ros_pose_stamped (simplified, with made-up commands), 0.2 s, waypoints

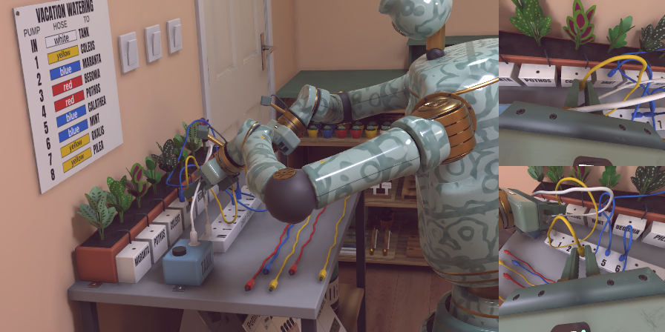R 549 3 141, 65 44 -62, 56 -83 0, 12. L 653 131 118, 77 -16 -62, -20 -98 1, 12. Base. Camera 106 1557 632, 26 -92 -29, -96 -26 -6
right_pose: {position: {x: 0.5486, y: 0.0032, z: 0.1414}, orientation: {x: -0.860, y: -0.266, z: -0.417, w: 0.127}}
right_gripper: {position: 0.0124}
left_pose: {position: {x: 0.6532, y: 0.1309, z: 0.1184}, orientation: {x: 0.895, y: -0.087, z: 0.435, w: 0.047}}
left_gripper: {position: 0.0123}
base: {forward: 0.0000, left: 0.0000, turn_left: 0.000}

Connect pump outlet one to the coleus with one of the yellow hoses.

right_pose: {position: {x: 0.5488, y: 0.0030, z: 0.1416}, orientation: {x: -0.860, y: -0.266, z: -0.417, w: 0.127}}
right_gripper: {position: 0.0000}
left_pose: {position: {x: 0.6561, y: 0.1308, z: 0.1181}, orientation: {x: 0.895, y: -0.087, z: 0.435, w: 0.047}}
left_gripper: {position: 0.0000}
